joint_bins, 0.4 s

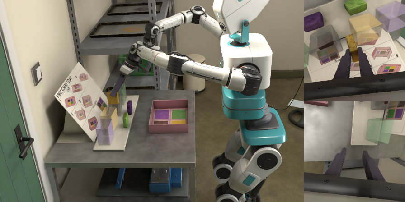R joints 121 45 -118 90 -79 71 -46, 573 -270 171, 29 2 -96, 96 -6 29, 46. L joints 103 -8 -105 45 77 -77 48, 688 1 169, 54 18 -82, 7 96 26, 19. Torso joints 322. Base. Camera 279 1680 1003, 11 -88 -46, -99 -9 -7

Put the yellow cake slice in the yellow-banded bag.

128 128 128 128 128 128 128 92 133 161 137 168 128 145 83 38 128 128 128 128
